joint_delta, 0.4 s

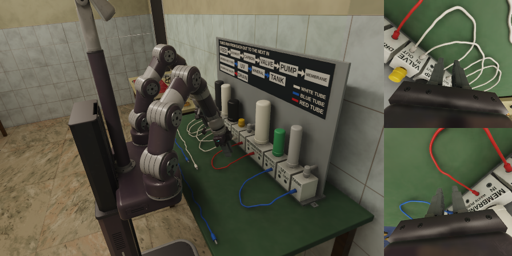R joints -38 22 24 101 -37 26 113, 424 20 106, 31 -10 -95, 65 75 13, 22. L joints 15 20 9 123 5 10 19, 439 288 133, 31 7 -95, -61 78 -14, 23. Torso joints 694. Base. Camera -20 -866 759, 26 85 -46, 94 -33 -9

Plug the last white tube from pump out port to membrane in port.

R438472521517547589678500 L595463539510241511809500 B500500500
